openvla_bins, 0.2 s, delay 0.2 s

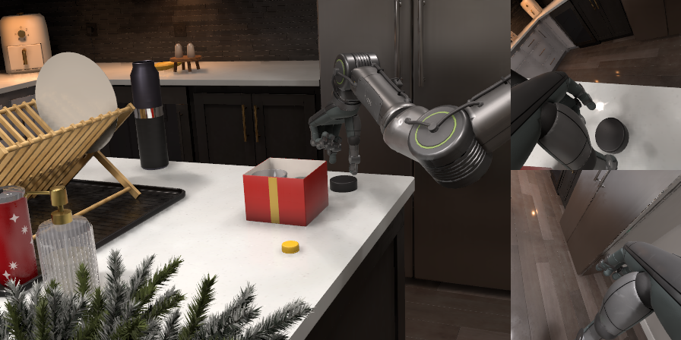R 1167 -300 1803, 7 96 28, -33 -24 91, 114, tips 18 -13 147, 25 124 148, 5 125 149, -15 125 145, -33 123 122. L 194 -18 1511, 7 96 28, 35 24 -91, 56, tips 18 -5 148, 18 -105 149, 7 -52 89, -12 -48 79, -26 -47 71. Camera 479, -7 -96 -28

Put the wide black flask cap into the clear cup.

128 128 128 128 128 128 255 128 128 128 128 128 128 128 128 128 128 128 128 128 128 128 128 128 128 128 128 128 124 128 128 128 128 128 128 128 128 128 128 128 128 128 128 128
